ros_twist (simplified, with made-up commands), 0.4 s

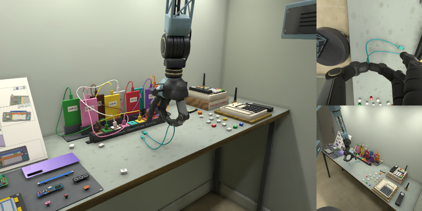R 390 470 921, 4 2 -100, 83 56 4, 0, tips 0 -11 158, 30 94 176, 0 7 161, -30 94 176. Base. Camera -398 589 1231, 95 -9 -29, -9 -100 0

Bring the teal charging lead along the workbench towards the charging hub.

twist: {linear: {x: -0.096, y: -0.068, z: -0.165}, angular: {x: 0.00, y: 0.00, z: 0.00}}
gripper: {position: 0.000}
thumb: {thumb_x: 0.000, thumb_y: 0.005, thumb_z: -0.005}
index: {index_x: 0.000, index_y: 0.002, index_z: 0.000}
middle: {middle_x: 0.000, middle_y: -0.010, middle_z: -0.010}
ring: {ring_x: 0.000, ring_y: 0.000, ring_z: 0.000}
cmd_vel: {linear: {x: 0.000, y: 0.000}, angular: {z: 0.000}}
